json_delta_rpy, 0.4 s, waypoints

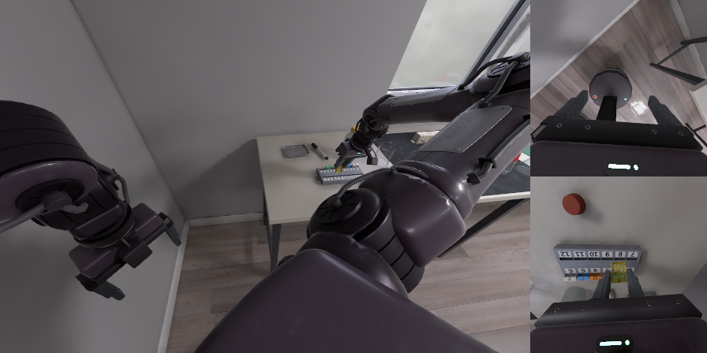R 192 -729 957, 27 -10 -96, 63 78 9, 27. L 369 -63 1086, 0 0 -100, 0 -100 0, 110. Base. Camera 101 -72 1466, 41 -58 -70, -82 -58 0

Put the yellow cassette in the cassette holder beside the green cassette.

{"right": {"position": {"x": 11.0, "y": 1.6, "z": -17.5}, "rotation": {"roll": -6.0, "pitch": -10.0, "yaw": -9.4}, "grip": 0.17}, "left": {"position": {"x": -0.1, "y": 0.3, "z": 0.3}, "rotation": {"roll": -0.1, "pitch": -0.1, "yaw": 0.0}}, "base": {"forward": 0.0, "left": 0.3, "turn_left": -0.1}}
